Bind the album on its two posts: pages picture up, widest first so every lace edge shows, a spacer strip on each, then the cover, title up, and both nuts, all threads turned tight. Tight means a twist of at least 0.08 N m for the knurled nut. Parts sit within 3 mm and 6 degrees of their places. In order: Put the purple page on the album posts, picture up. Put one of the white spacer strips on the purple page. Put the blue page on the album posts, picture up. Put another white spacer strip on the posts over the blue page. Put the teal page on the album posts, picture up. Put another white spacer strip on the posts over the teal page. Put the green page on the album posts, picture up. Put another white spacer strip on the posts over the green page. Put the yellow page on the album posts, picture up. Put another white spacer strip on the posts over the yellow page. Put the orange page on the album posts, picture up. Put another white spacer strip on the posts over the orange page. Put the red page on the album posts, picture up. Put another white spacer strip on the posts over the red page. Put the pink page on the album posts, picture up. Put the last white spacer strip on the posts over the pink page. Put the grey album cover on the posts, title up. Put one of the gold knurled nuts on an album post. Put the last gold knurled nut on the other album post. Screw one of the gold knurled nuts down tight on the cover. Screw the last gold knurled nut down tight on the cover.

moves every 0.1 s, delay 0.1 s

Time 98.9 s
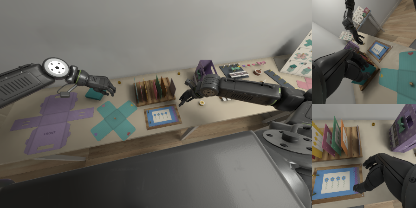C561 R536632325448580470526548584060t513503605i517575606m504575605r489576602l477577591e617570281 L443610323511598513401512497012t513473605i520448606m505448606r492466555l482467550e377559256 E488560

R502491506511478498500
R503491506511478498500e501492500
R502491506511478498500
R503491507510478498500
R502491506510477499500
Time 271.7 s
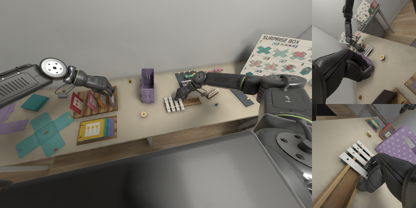C561 R542657343500600500402500481013t514521591i514557591m505537562r492534555l482533550e602575300 L442609322512598513401512496011t513473605i520449605m505449605r492466555l482467550e377559255 E488560

R500501499
Ri501495501
Rt500501500i500497500
Rt500500499i500497499l500500499
R501502499t501504497i501495497m500500498r500500498l500500498
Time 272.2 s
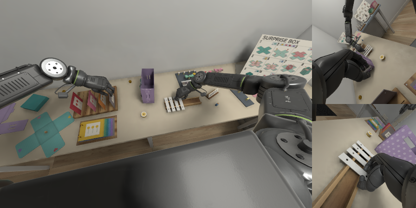C561 R542657343500600500402500481008t514525591i515553592m505537562r492534555l482533550e602575300 L442609322512598513401512496011t513473605i520449605m505449605r492466555l482467550e377559255 E488560

Rt501507496i501493496m500500497l501500498
Ri501493497r500500497l501500498
Rt501508497i501492497m500500497l501500498
Rm500500497r500500498
Rr500500498l500500498
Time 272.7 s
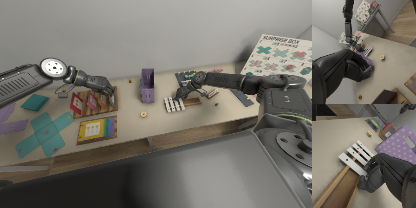C561 R542658343500600500402500481008t514525590i515553591m505537558r492534552l483533547e602575300 L442609322512598513401512496011t513473605i520449605m505449605r492466555l482467550e377559255 E488560

hold
Rm500500497r500500498l500500498
hold
Rr500500498l500501498
hold
R501498499m500501499r500501498
R501493499
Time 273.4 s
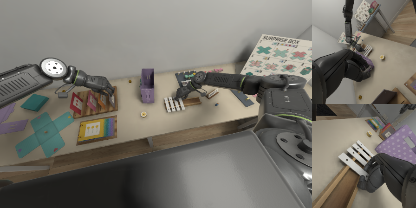C561 R542658343500600500402500481008t514525590i515553591m505537554r492533549l482534544e602575300 L442609322512598513401512496011t513473605i520449605m505449605r492466555l482467550e377559255 E488560

R500485499
R497477498
R493468495501500500500
R485459492502500500500m500500499r499501499l500501499e508480498
R478452489503500501500e508478498
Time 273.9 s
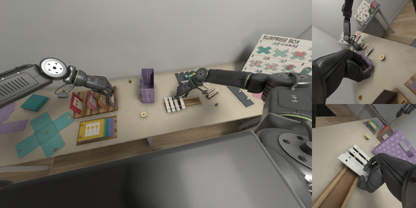C561 R540650342500600501402501481008t514524590i515553591m505538553r492534548l482534544e604572299 L442609322512598513401512496011t513473605i520449605m505449605r492466555l482467550e377559255 E488560

R472447486503500501500e506476500
R467447484503500501500
R463449482503499501500
R458454480503499501500
R453460478503499501500
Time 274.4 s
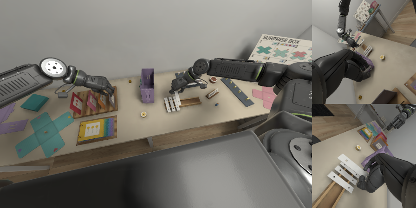C561 R528629337500600506402501481008t514524590i515553591m505538552r491535547l482535543e606563298 L442609322512598513401512496011t513473605i520449605m505449605r492466555l482467550e377559255 E488560

R448469476503499501500
R445480474504500502500
R443494473504500502500e469496526
R443507472504500502500
R447517474503499501500
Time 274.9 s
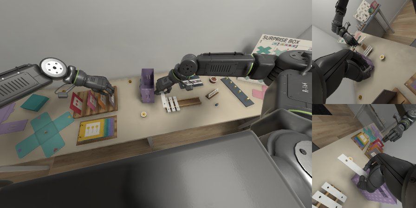C561 R506620328499599511402501480008t514524590i515553591m505538552r491535547l482535543e599559306 L442609322512598513401512496011t513473605i520449605m505449605r492466555l482467550e377559255 E488560

R453523477503499501500
R462525481
R472522486502500502500
R483516490
R492509495
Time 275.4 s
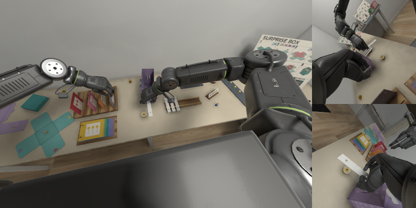C561 R489629320498599514402501480008t514524590i515553591m505538552r491535547l482535543e585564314 L442610322512598513401512496011t513473605i520449605m505449605r492466555l482467550e377559255 E488560

R498504497501500500500
hold
hold
hold
hold
B500504500
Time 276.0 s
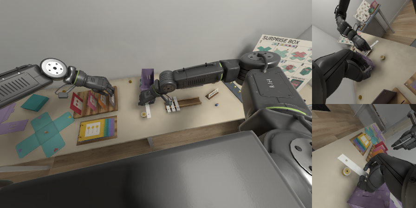C561 R488630319497599515402501480008t514524590i515553591m505538552r491535547l482535543e583566315 L442610322512598513401512496011t513473605i520449605m505449605r492466555l482467550e377559255 E488560

B500512500
R499499499 B499522500
R496499498500500500500 B499530500
B499538499
B499546499
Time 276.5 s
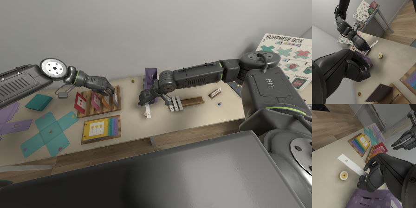C561 R487630319497599515402500479008t514524590i515553591m505538552r491535547l482535543e581566315 L442610322511599513401512496011t513473605i520449605m505449605r492466555l482467550e376559254 E488560

B499552499
B499557500
B499561500
B499564500
B498566499
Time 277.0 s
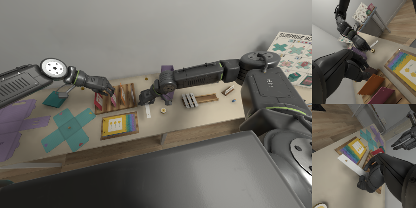C561 R487630319497599515402500480008t514524590i515553591m505538552r491535547l482535543e582566315 L442610322511598513401512496011t513473605i520449605m505449605r492466555l482467550e376559255 E488560

B498567499
B498566499
B499565500
B499562500
B499558499
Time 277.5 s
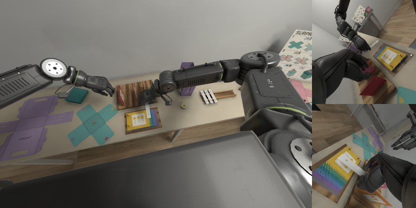C561 R488630319497599515402500480008t514524590i515553591m505538552r491535547l482535543e583566315 L442610322512598513401512496011t513473605i520449605m505449605r492466555l482467550e377559255 E488560

B499552499
B499546500
B499539500
B499531499
B499522499
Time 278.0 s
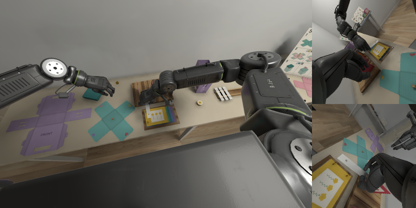C561 R488630319497599515402500480008t514524590i515553591m505538552r491535547l482535543e584566315 L443610322512598513401512496011t513473605i520449605m505449605r492466555l482467550e378559255 E488560

B500514500
hold
hold
R502500500
hold
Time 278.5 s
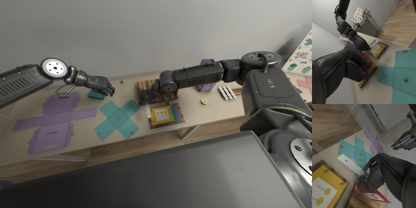C561 R488630319497599515402500480008t514524590i515553591m505538552r491535547l482535543e583566315 L443610322512598513401512496011t513473605i520449605m505449605r492466555l482467550e378559255 E488560

hold
hold
hold
hold
R501501499
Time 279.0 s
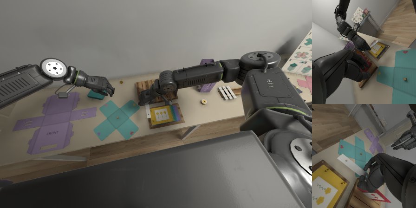C561 R488630319497599515402500480008t514524590i515553591m505538552r491535547l482535543e583566315 L442610322512598513401512496011t513473605i520449605m505449605r492466555l482467550e377559255 E488560

R501506501497500500500
R500513503494500499500
R500522505491500498500
R501529507488500498500
R501532508487500498500
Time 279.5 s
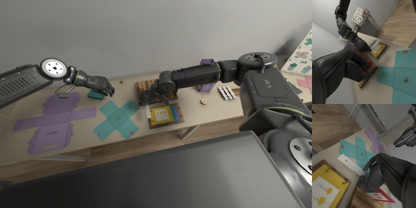C561 R488634320498600510402500479008t514524590i515553591m505538552r491535547l482535543e581568316 L442610322512598513401512496011t513473605i520449605m505449605r492466555l482467550e377559255 E488560

R501531507488500498500
R501526505492500498500
R501521502
R500513500
R500506499
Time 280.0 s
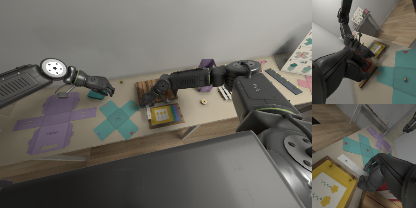C561 R488646322501600495402500479008t514524590i515553591m505538552r491535547l482535543e577575315 L442610322512598513401512496011t513473605i520449605m505449605r492466555l482467550e377559255 E488560

hold
hold
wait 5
R504500496
R507501493499499500500
R510502490
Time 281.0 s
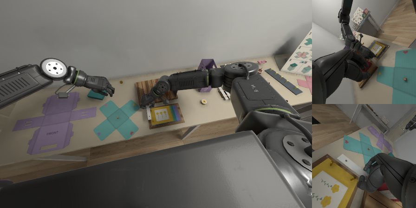C561 R488648322501600495402500479008t514524590i515553591m505538552r491535547l482535543e576576315 L442610322512598513401512496011t513473605i520449605m505449605r492466555l482467550e377559255 E488560

R511502489498499499500
R511502489e506498498
R510502490498499499500e504498499
R507503492
R505504495
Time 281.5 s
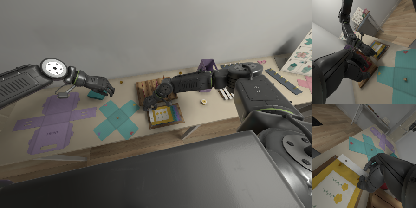C561 R492649319502600493402501478008t514524590i515553591m505538552r491535547l482535543e579576314 L442610322512598513401512496011t513473605i520449605m505449605r492466555l482467550e377559255 E488560

hold
R502503499
R501502499
R500501498
R499501498
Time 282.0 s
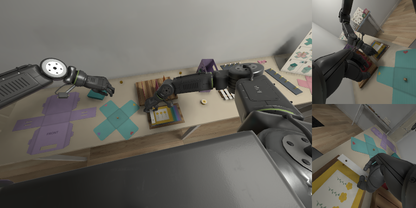C561 R493650317502600492403501478008t514524590i515553591m505538552r491535547l482535543e580576314 L442610322512598513401512496011t513473605i520449605m505449605r492466555l482467550e377559255 E488560

hold
R500501500
hold
R501501500
hold
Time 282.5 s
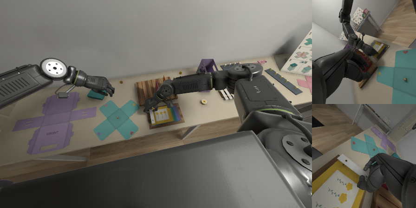C561 R493651317502600492403501478008t514524590i515553591m505538552r491535547l482535543e580576314 L442610322512598513401512496011t513473605i520449605m505449605r492466555l482467550e377559255 E488560

R501501499
R501501499
hold
R500501499
hold
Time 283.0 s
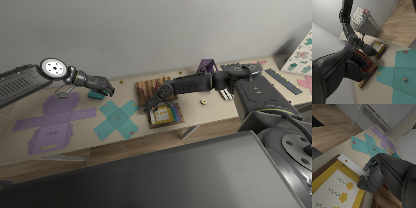C561 R493652317502600492403500478008t514524590i515553591m505538552r491535547l482535543e580577314 L442610322512598513401512496011t513473605i520449605m505449605r492466555l482467550e377559255 E488560

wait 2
R501500499
R501502499501500500500
R501504499
R501506499502500500500
R501507498
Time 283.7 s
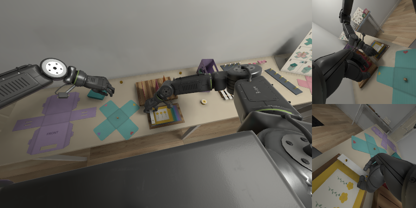C561 R493652317502600493403501478008t514524590i515553591m505538552r491535547l482535543e580577314 L442610322512598513401512496011t513473605i520449605m505449605r492466555l482467550e377559255 E488560

R501499499500500500500
hold
hold
hold
hold
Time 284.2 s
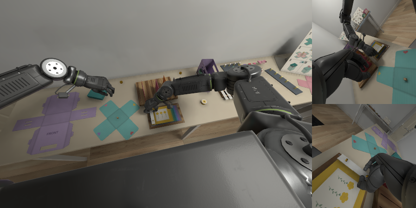C561 R493653317502600493403501478008t514524590i515553591m505538552r491535547l482535543e580577313 L442610322512598513401512496011t513473605i520449605m505449605r492466555l482467550e377559255 E488560

hold
Rt501507497i501493497r500501500
Rt500503499i500497499
Rt500499500i500501500r500499500
Rr500499500
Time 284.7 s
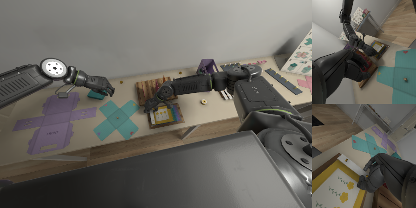C561 R493653318502600493403501478008t514524590i515553591m505538552r491536547l482535543e580577313 L442610322512598513401512496011t513473605i520449605m505449605r492466555l482467550e377559255 E488560

Rt500498500i500502500
Rt499495500i499505500m500499502r500500501l500500501
Ri499506500m500500505r500499503l500499503
Rm500500505
Rt500499500m500500505r500499505l501498504
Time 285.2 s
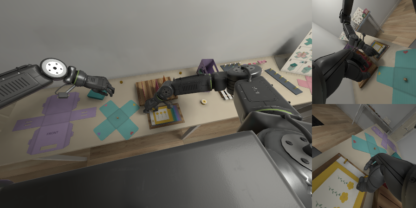C561 R493653318502600493403501478014t514520590i514557591m505537554r492534548l482535544e580577313 L442610322512598513401512496011t513473605i520449605m505449605r492466555l482467550e377559255 E488560

Rm500500505r500500504l500500503
R500500498
R500498498m500500503r500501503l500500501
R501494498r500500502l500500501
R501488499
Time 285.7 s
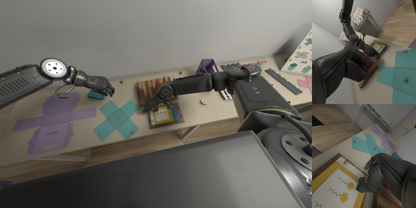C561 R493653317502600493403501478017t514519590i514560591m505537561r492534554l481534548e580577313 L442610322512598513401512496011t513473605i520449605m505449605r492466555l482467550e377559255 E488560

R500484500
R495482505501500501500l501500501
R489482510501501501500l501499501
R486486513502501501500
R486491513
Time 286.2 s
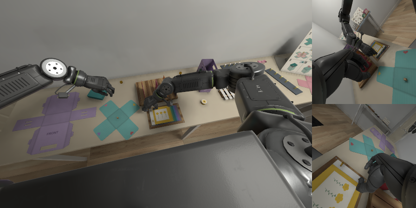C561 R491647319502600494402500478017t514519590i514560591m505537562r492534555l482533549e580575314 L442610322512598513401512496011t513473605i520449605m505449605r492466555l482467550e377559255 E488560

R490495509501501501500
R495497505
hold
hold
hold
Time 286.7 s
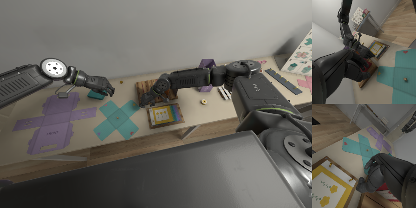C561 R488645323501600495402500479017t514519590i514560591m505537562r492534555l482533550e577575315 L442610322512598513401512496011t513473605i520449605m505449605r492466555l482467550e377559255 E488560

Ri500501501
Rt501497505i500505507m499500506r500500502l500500501
Rt500487512i500516513m499507524r500500517l501497507
Rt502477513i503524511m498529539r498517540l500505528
Rt501474508i503520506m499550536r497542545l496529540
Rt499483502i502513501m499546520r497554530l492554529
Rt498492499i502505500r500543509l495549510
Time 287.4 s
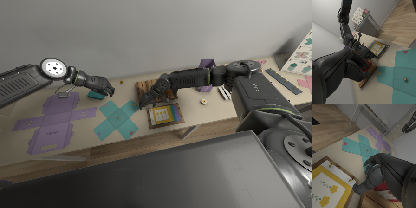C561 R488645323501600495402500479061t515498604i516583605m504560601r490546594l482536577e577575315 L442610322512598513401512496011t513473605i520449605m505449605r492466555l482467550e377559255 E488560

Rt498497499i501503499m500511499r501520499
Ri501501500r501508498l500511495
hold
hold
R502491499499501501500t500509501i500496501m500496500r500497500l500495502
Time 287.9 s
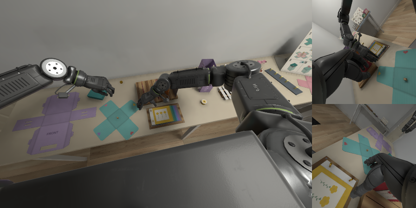C561 R488645323501600495402500479081t513490603i517588605m503590605r490589602l477586587e577575315 L442610322512598513401512496011t513473605i520449605m505449605r492466555l482467550e377559255 E488560

R505481499498503503500t500514501i500489501m500490500r500491500l500491504
R510472501494506506500t500516501i500488501m500488500r500488500
R515467502490510509500t500513500i500489500m500488500r500489500l500494503e529493489 L503499500
R520465502487512512500t500513500i500490500m500488500r500489500l500492502e534496484 L511501504500499500500
R523464502485513514500t500514500i500489500m500488500r500489500l501487502e537498480 L522502510499499500500
